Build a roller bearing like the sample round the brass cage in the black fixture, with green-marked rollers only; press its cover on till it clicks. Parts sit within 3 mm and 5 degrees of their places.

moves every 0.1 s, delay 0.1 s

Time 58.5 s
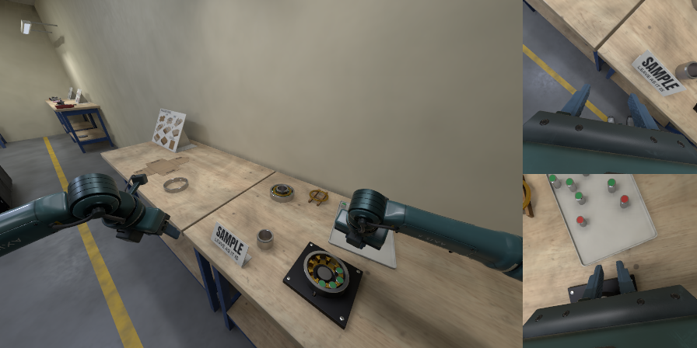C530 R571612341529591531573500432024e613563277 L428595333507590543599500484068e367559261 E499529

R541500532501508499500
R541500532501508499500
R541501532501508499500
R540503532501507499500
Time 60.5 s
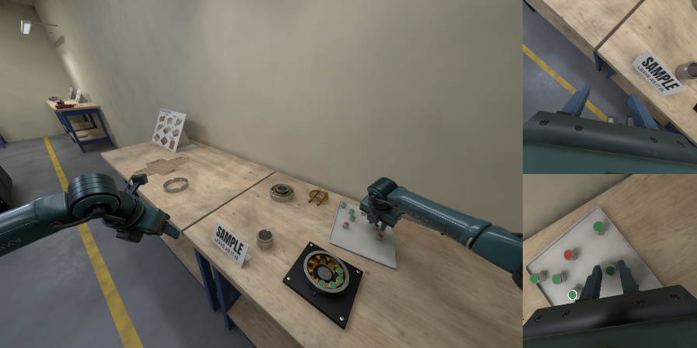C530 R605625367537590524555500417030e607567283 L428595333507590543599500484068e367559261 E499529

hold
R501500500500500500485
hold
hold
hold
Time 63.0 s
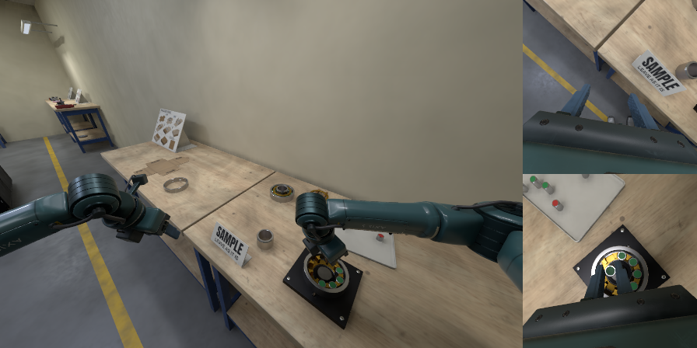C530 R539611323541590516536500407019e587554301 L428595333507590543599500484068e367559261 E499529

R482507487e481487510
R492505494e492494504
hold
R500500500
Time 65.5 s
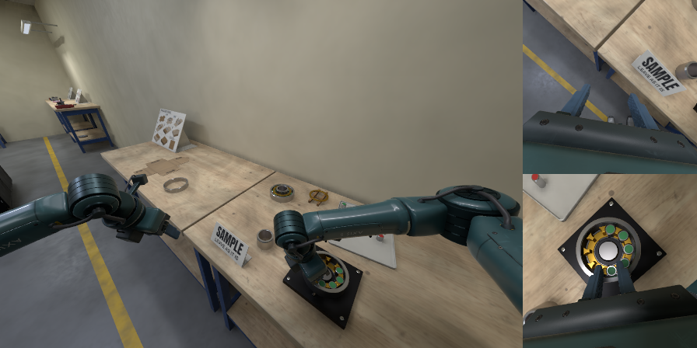C530 R532616320541590515535500406024e584551303 L428595333507590543599500484068e367559261 E499529

R533491535500490500500
R537495540500488500500
R537498541500486500500
R538500542500485500500
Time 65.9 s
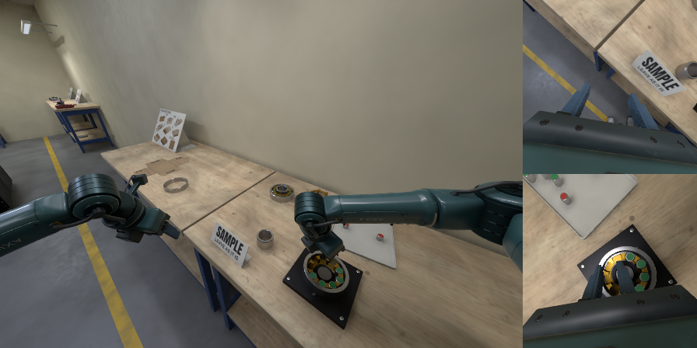C530 R546612335539590521549500413024e595547296 L428595333507590543599500484068e367559261 E499529

R538501542500485500500e519494486
R537500541500485500500
R537499541501485500500
R537500541501485500500
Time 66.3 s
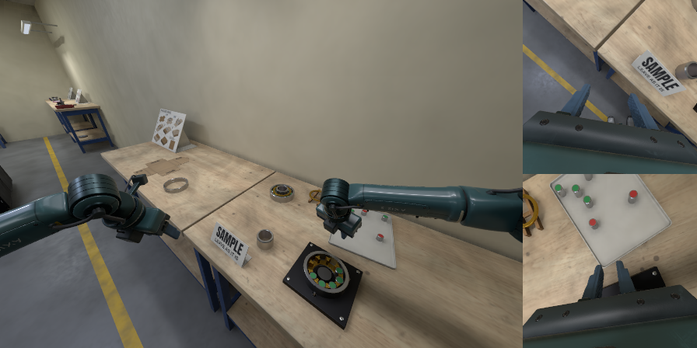C530 R560612350534590528564499423024e601545292 L428595333507590543599500484068e367559261 E499529

R537501541500485500500
R537502541500486500500
R535506540500487501500
R533511537501488501500
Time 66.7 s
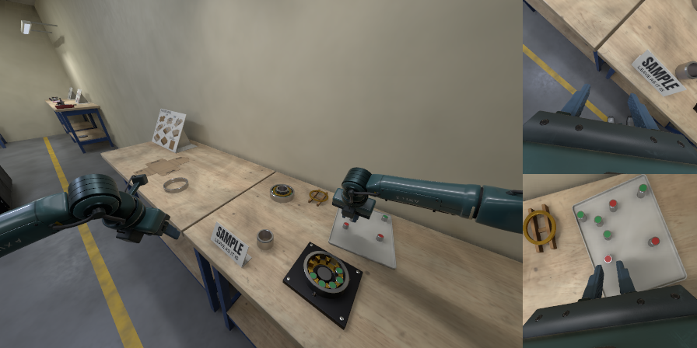C530 R579613369526590535580499441024e604547289 L428595333507590543599500484068e367559261 E499529

R525515529501490500500
R514519518500493500500
R505516508500496500500
hold
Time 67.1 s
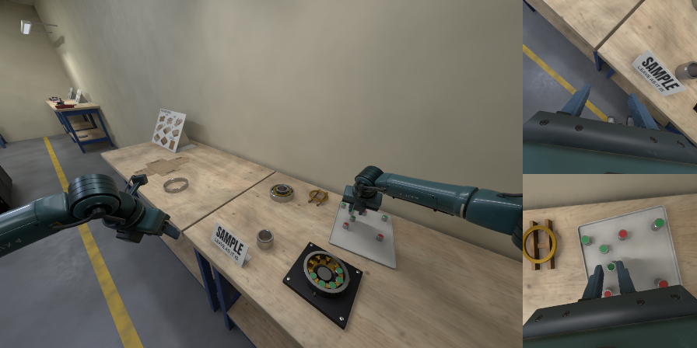C530 R588618379522590538587500451024e602550291 L428595333507590543599500484068e367559261 E499529

R499502500
hold
hold
hold
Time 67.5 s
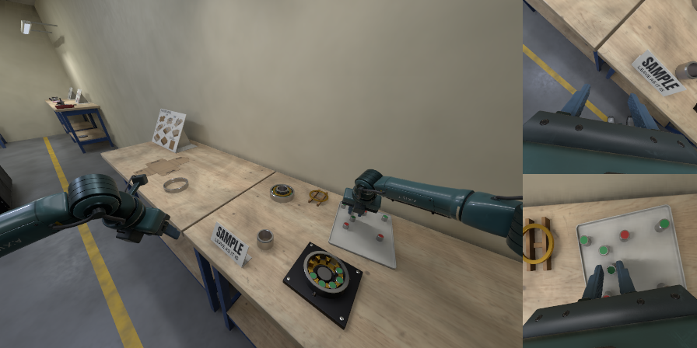C530 R588620380521590538588500452024e602551291 L428595333507590543599500484068e367559261 E499529

R500505500500500500506
R499510500
R499511500
R500509500
R501506500
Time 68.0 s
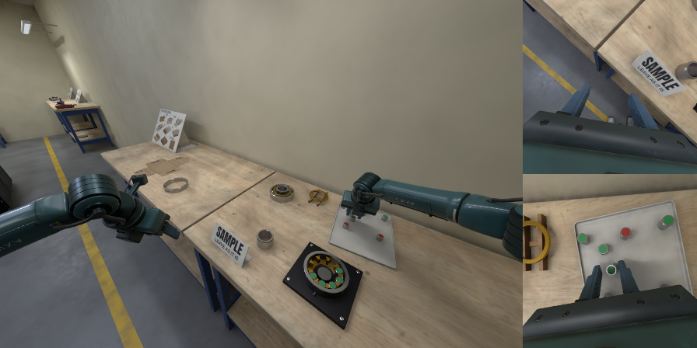C530 R588623380521590538588500452030e601553291 L428595333507590543599500484068e367559261 E499529

hold
R500500500
hold
R500499500500500500485
hold
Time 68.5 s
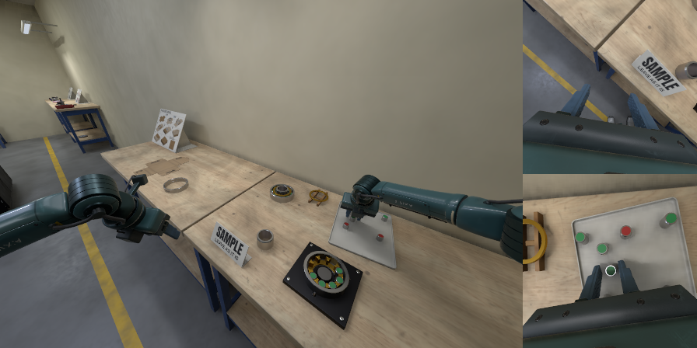C530 R588625380521590538588500452029e601553292 L428595333507590543599500484068e367559261 E499529

hold
hold
R500499500
R500490499e502491499
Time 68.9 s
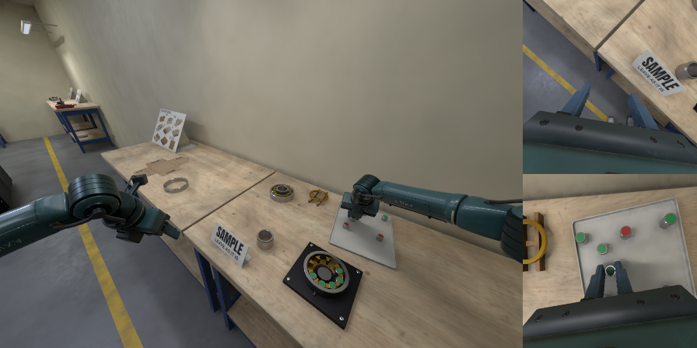C530 R588625380521590538588500452019e601553292 L428595333507590543599500484068e367559261 E499529

R498480497500501500500
R490472487500503500500
R480471475500505500500
R473477466500507500500
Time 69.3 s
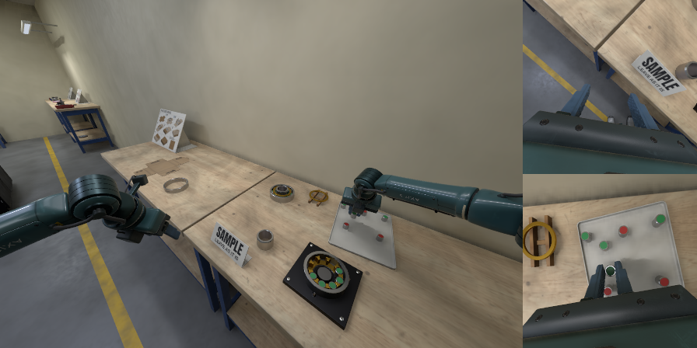C530 R585616376522590538586500450019e603549290 L428596333507590543599500484068e367559261 E499529

R468487460500508500500
R466495457500509500500
R465499456499509500500
R466500456499509500500
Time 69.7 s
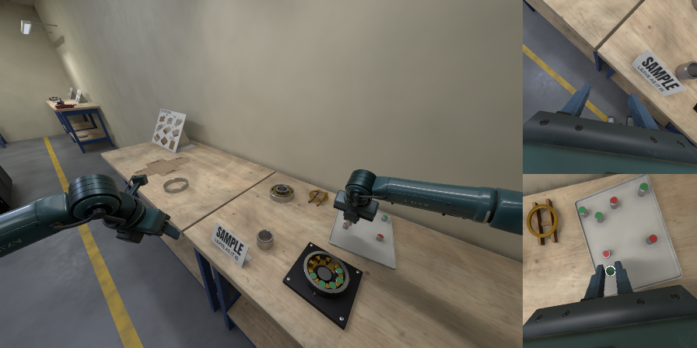C530 R572611360527590536580500440019e607545287 L428596333507590543599500484068e367559261 E499529

R465500456499509500500e494497506 Le500501500
R465501456500509500500e489497510
R465501456500509500500
R466502458499508500500
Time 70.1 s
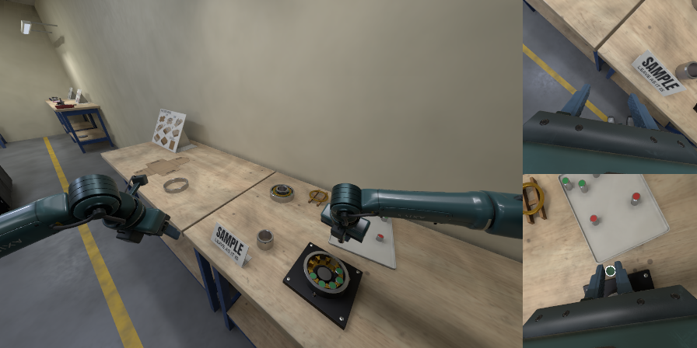C530 R557611341531590532572500430019e605545288 L428596333507590543599500484068e367560261 E499529

R468503461499507500500
R476506470499505500500
R485507481500503500500
R493505491500502500500
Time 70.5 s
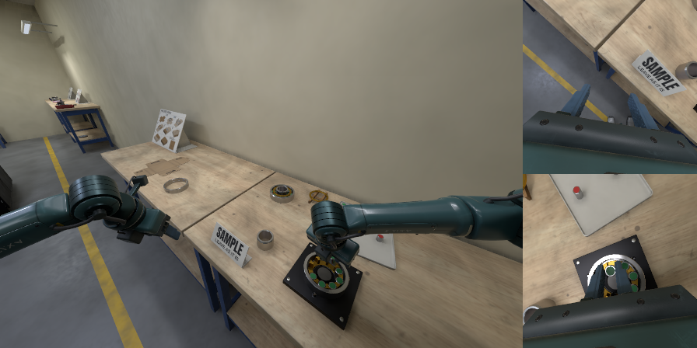C530 R545613327534590529565500424019e599547294 L428596333507590543599500484068e367560261 E499529

hold
hold
hold
R505501505
R510503510
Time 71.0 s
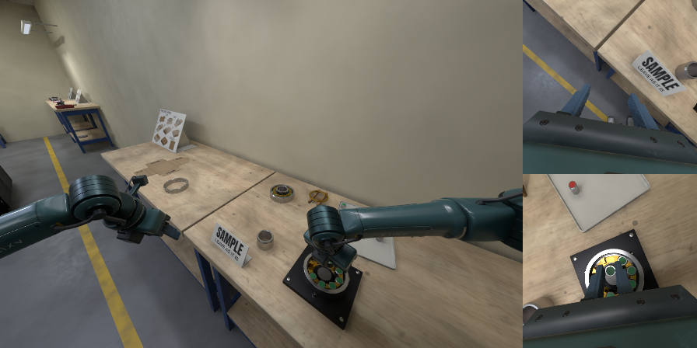C530 R544614326534590528564500423019e598548295 L428596333507590543599500484068e367559261 E499529

R511505510
R508506507
R504508503
R502509501
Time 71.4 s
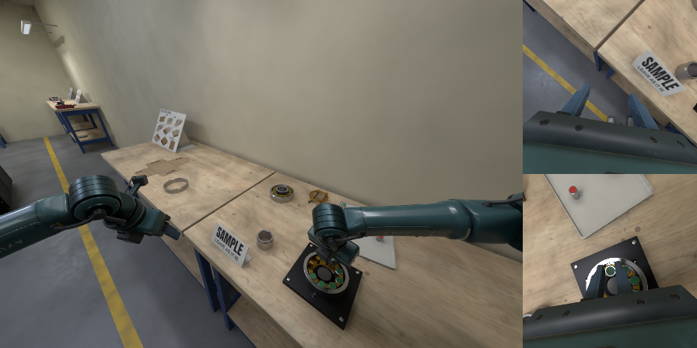C530 R548616329534590528564500423019e599549293 L428596333507590543599500484068e367559261 E499529

R500510500
R499509500
hold
R500501500
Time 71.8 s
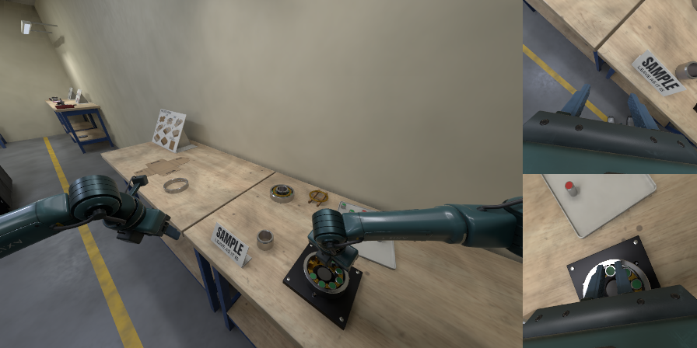C530 R549620329534590528564500423019e599551293 L428596333507590543599500484068e367559261 E499529

hold
hold
R500501500500500500510
R500501500500500500505
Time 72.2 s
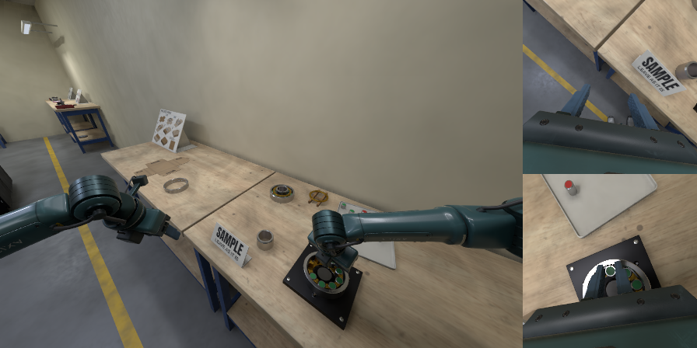C530 R549620329534590528564500423019e599551293 L428596333507590543599500484068e367559261 E499529

hold
hold
R500496501
R501488501e503491499
R507482509500498500500e506487496
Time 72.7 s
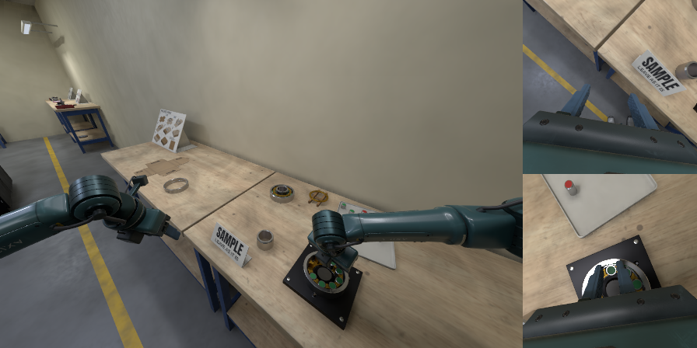C530 R548620329534590528564500423024e599551293 L428596333507590543599500484068e367560261 E499529

R516484523500494500500e510488491
R524489535501490500500
R528495540502488499500
R529497542502487499500
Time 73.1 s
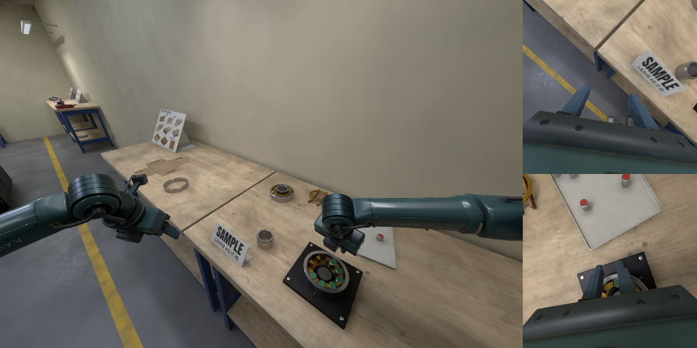C530 R556612340531589532572500430024e605545289 L428595333507590543599500484068e367559261 E499529

R529499542502486499500
R529499543503485499500
R529500542503485499500
R529500542502485499500e503498496
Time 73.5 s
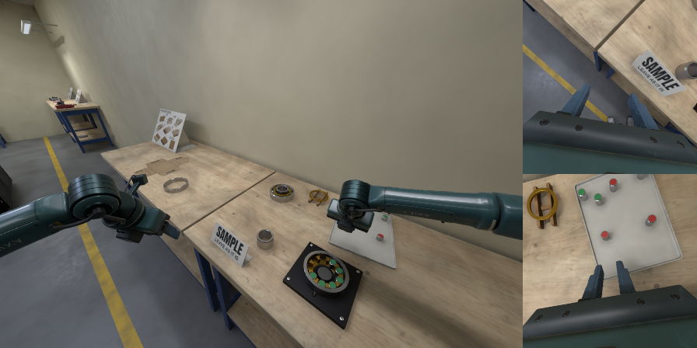C530 R569612358525588541584501447024e608546285 L428595333507590543599500484068e367559261 E499529

R529500542502485499500
R528500543503485499500
R528502542502486499500
R527506540502487499500
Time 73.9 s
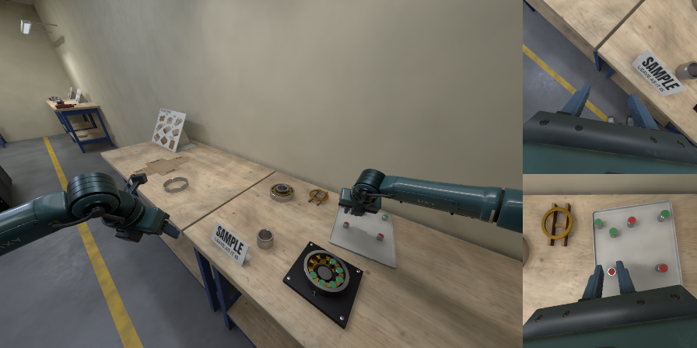C530 R581611375517586548594500466024e607546286 L428595333507590543599500484068e367559261 E499529

R524512537502488499500
R518517528502490500500
R510518516501494500500
R503515506501497500500
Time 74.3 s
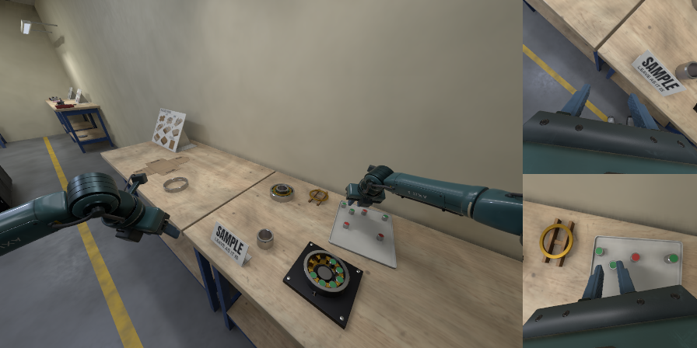C530 R591617389510585551598500481024e602551290 L428595333507590543599500484068e367559261 E499529

hold
hold
hold
hold
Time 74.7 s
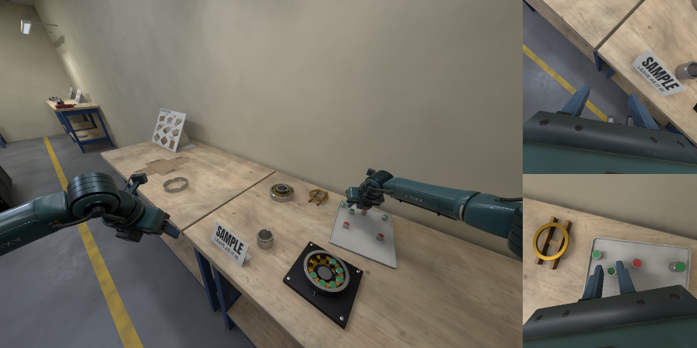C530 R591619390509585552598500482024e602552291 L428595333507590543599500484068e367559261 E499529

R500505500500500500506
R500510499
R499512499
R499510500
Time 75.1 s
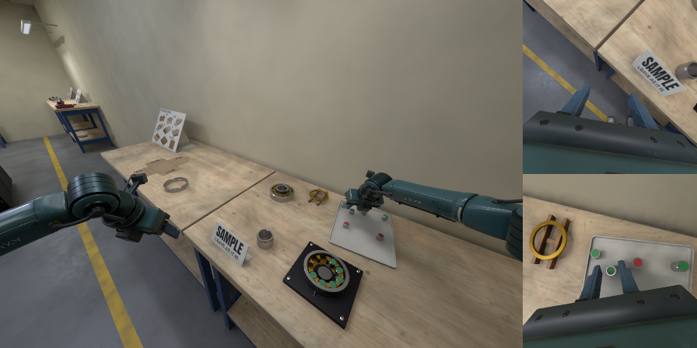C530 R591622390509585552598500482030e602554291 L428595333507590543599500484068e367559261 E499529

hold
hold
R501500500
hold
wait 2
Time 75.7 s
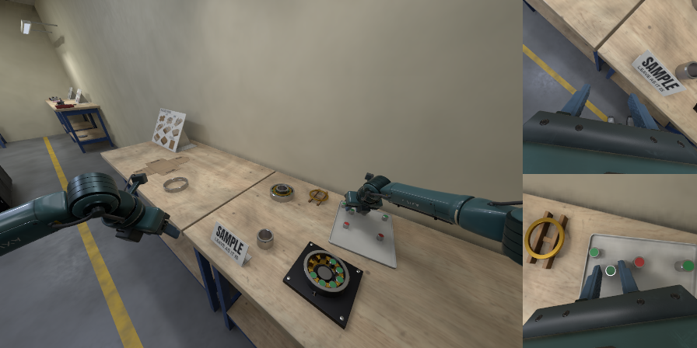C530 R591624390509585552598500482030e601554291 L428595333507590543599500484068e367559261 E499529

R500500500500500500485
hold
hold
hold
hold
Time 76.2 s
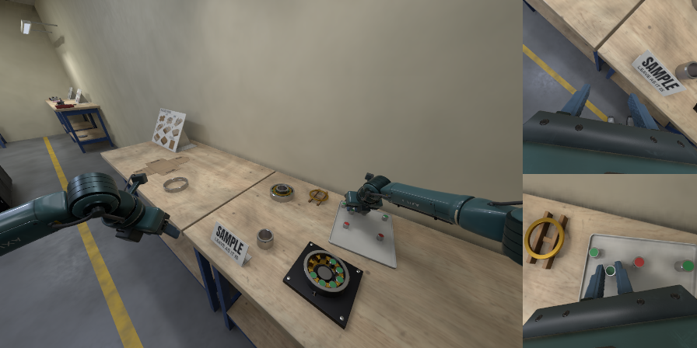C530 R591624390509585552598500482019e601554291 L428595333507590543599500484068e367559261 E499529

hold
R500495499
R499485499
R495475493
R485469483e514479489
R478473471
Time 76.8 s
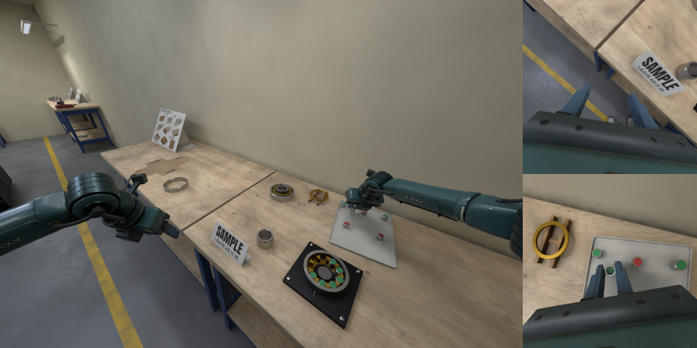C530 R589617387509585552598500482019e605549288 L428595333507590543599500484068e367559261 E499529

R471482463
R468492459
R466497458
R466500456
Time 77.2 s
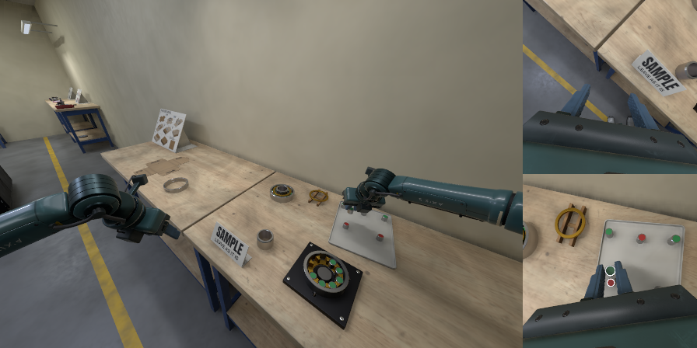C530 R577610372509584553598500482019e612546281 L428595333507590543599500484068e367559261 E499529

R466501456
R465501457e503499496
R465501457e500498500
R466501457e496499504
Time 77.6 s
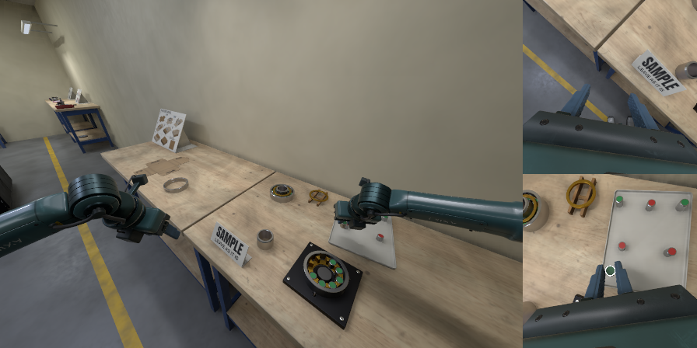C530 R562610354509584553598500483019e613545279 L428595333507590543599500484068e367559261 E499529

R465501457
R466501458
R468502460
R473505466
